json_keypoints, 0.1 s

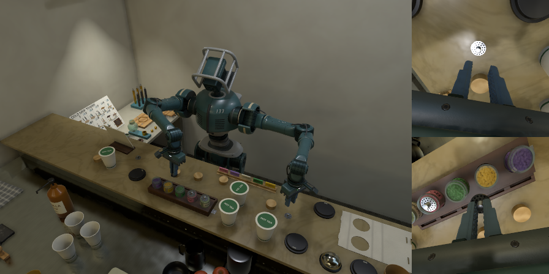R 533 4 147, 10 -4 -99, -22 -98 1, 11. L 434 553 102, -1 -1 -100, 86 -51 -1, 26. Base. Camera 1340 615 1063, -72 -38 -58, -46 89 -2
{"right": {"points": [520.5, 8.2, 266.2, 536.1, 18.6, 146.7, 529.4, -11.2, 147.1]}, "left": {"points": [435.3, 554.2, 221.6, 453.5, 541.5, 101.5, 414.3, 564.8, 101.7]}, "base": [0.0, 0.0, 0.000]}

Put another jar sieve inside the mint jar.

{"right": {"points": [541.4, 42.7, 255.5, 556.9, 48.5, 136.2, 553.1, 28.8, 136.5]}, "left": {"points": [433.6, 557.8, 195.1, 451.8, 546.1, 74.9, 412.4, 569.0, 75.3]}, "base": [0.2, 0.1, 0.000]}
